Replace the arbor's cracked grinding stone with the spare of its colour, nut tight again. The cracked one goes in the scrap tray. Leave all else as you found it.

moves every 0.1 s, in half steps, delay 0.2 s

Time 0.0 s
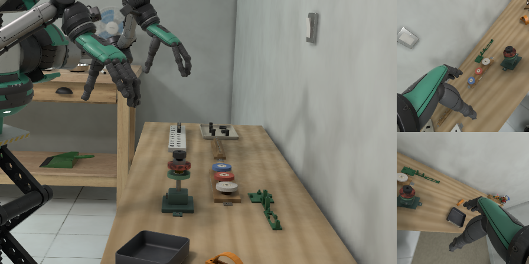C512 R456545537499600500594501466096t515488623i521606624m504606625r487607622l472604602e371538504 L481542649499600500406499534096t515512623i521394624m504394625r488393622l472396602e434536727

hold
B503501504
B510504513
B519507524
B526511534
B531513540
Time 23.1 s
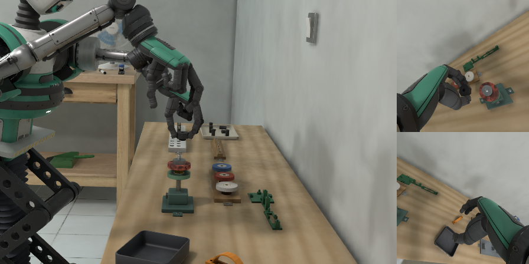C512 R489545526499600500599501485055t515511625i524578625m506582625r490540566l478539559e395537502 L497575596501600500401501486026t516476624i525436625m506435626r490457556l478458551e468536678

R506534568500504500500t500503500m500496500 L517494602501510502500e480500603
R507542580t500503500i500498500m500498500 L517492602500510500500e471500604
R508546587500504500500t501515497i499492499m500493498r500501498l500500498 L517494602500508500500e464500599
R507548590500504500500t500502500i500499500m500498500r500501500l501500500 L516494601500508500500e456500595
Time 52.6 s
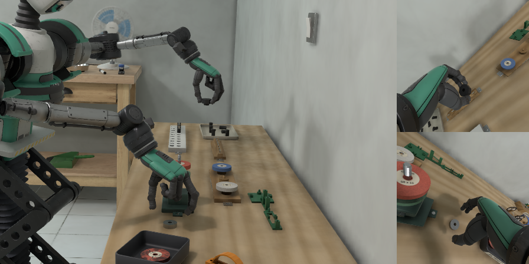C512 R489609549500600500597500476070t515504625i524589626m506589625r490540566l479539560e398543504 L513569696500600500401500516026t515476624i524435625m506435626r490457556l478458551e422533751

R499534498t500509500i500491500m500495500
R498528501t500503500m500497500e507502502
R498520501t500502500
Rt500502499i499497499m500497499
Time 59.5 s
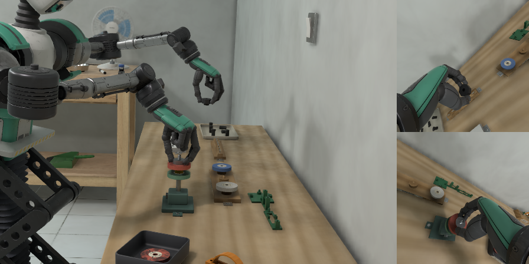C512 R493589582500600500597500476023t515525624i524563625m506563625r490543556l478541551e422540516 L513569696500600500401500516026t515476624i524435626m506434626r490457556l478458551e422533751

R500500500t501507499i499497499m500496499
R500498500t500499500i500501500m500501500
Rt500499500i500501500m500501500 L499500496
R500496500t500499500i500502500m500502500 L496500478500498500500
R500492500t500498500i500502500m500502500 L493500458500496500500
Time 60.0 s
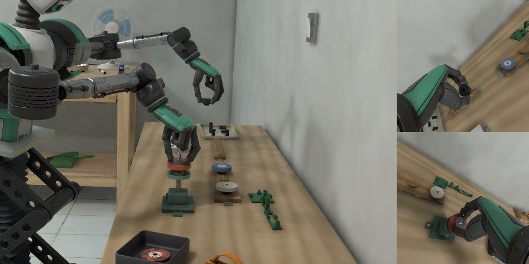C512 R493589582500600500597500476027t515523625i524565626m506564626r490543556l478541551e422540516 L513569696500600500401500516026t515476624i524435626m506434626r490457556l478458551e422533751

R499474498t500496500i500506500m500507500r500499501l500499501 L490500437502494499500
R498456497t500492500i500511500m500511500r500500503l500499504 L486502421502492499500
R497444482500502500500t500491500i500513500m500513500r500499504l500499503 L483504408500492500500e556504471
R494440462500504500500r500498507l501498503 L483504398500492500500e567502460
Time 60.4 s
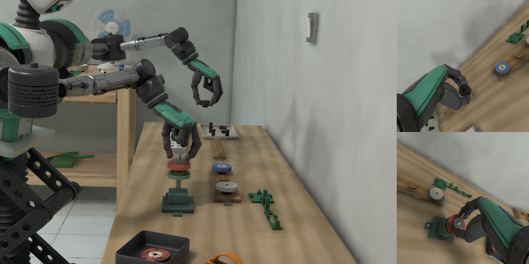C512 R493585582500600500597500476035t515520625i524569626m506570626r490543557l478541552e422539516 L511570685500600500401500513026t515476624i524435626m506434626r490457556l478458551e427535749

R490456430501506502500t500498500l501498503 L482502393500490500500
R488476404500508500500r500500503l501499503 L482502393500490500500
R485488394500510500500r500500502 L482504393500490500500
R485490394500510500500l500500502 L482504393499492498500
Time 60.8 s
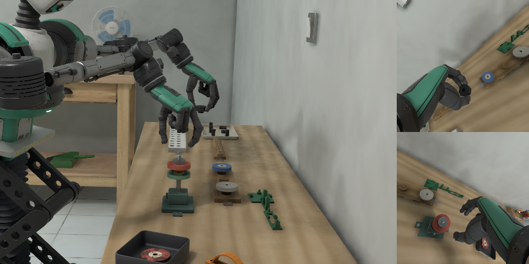C512 R491575571500600500596500472053t514513625i524580626m506581626r490541564l479538557e417535511 L508571663500600500400500506026t515476624i524435626m506434626r490457556l478458551e440536740

R485492394500510500500 L482502396499492498500e566500418
R485492394500510500500r500499501 L482502396498490501500e561496412
R485492394500508500500 L482504393498490501500e555500404
R485490394500508500500 L482504393500492500500e548500397
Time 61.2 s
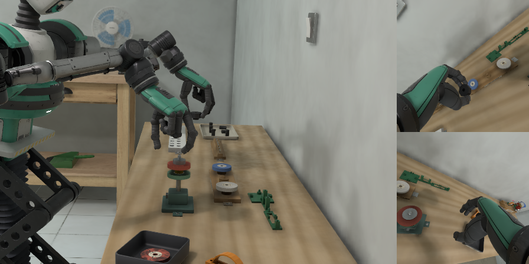C512 R488573548500600500594500465053t514513625i524580626m506581626r490541565l478538559e400534504 L504571640500600500400500499026t515476624i524435626m506434626r490457556l478458551e455538724

R484492392500510500500 L482504393500492500500e539500396
R485490394500510500500 L482504393500490500500e530498390
R485490396498510501500 L484504395500490500500e520498390
R486492401498510501500 L482502396499492498500e511492392
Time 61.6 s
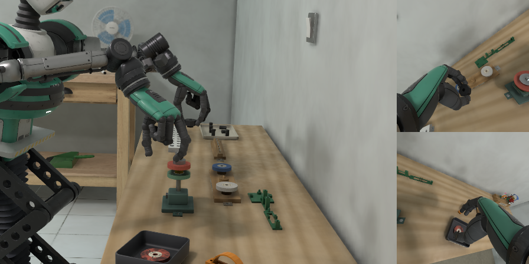C512 R485571525500600500591500459053t514513625i524580626m506581626r490540566l478538559e386533501 L500573617500600500400500492026t515476624i524435626m506434626r490457556l478458551e466537702

R487494412500508500500 L480504397499492498500e504476395
R490494427499506498500 L483506400500492500500e496474398
R494494445499504498500 L486512415498492501500e490490410
R494496459500504500500 L488522434498494501500
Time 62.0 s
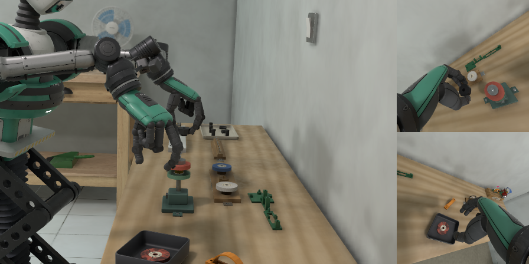C512 R482570505500600500588501453053t514513625i524580626m506581626r490540566l478538559e377532500 L496573595500600500401500485026t515476624i524435626m506434626r490457556l478458551e468535679

R497496480 L493528460
L497528482
L500518497499500498500
hold
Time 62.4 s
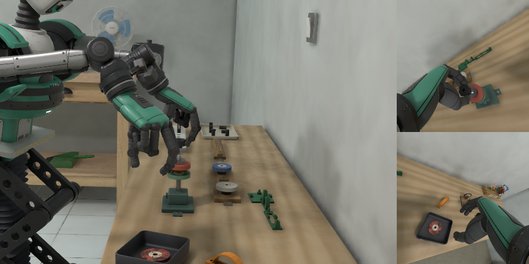C512 R481569498500600501587500451053t514513625i524580626m506581626r490540566l478538559e375532500 L494578582499600500402500481026t515476624i524435626m506434626r490457556l478458551e466535663

L498500501
hold
L500500500
hold
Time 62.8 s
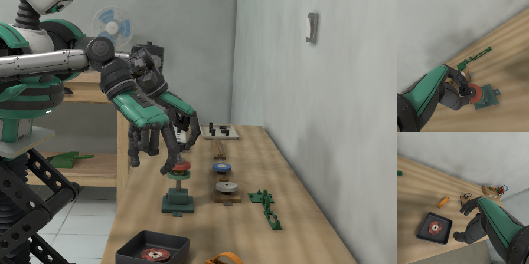C512 R481569498500600500587500451053t514513625i524580626m506581626r490540566l478538559e375532500 L494580582500600500402500481026t515476624i524435626m506434626r490457556l478458551e466536663

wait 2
L500504500
L500510500t502482496m500509497
L500512500
L500508500
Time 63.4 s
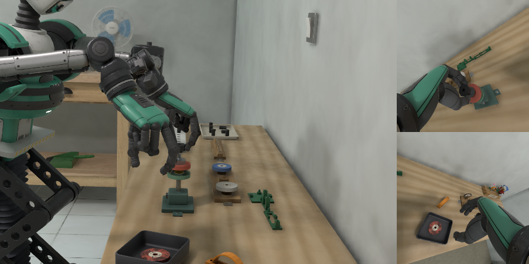C512 R481569498500600500587500451053t514513625i524580626m506581626r490540566l478538559e375532500 L494581582500600500402500482026t515476624i524435626m506434626r490457556l478458551e466536663

L500506500
L498506501
L500508500
hold
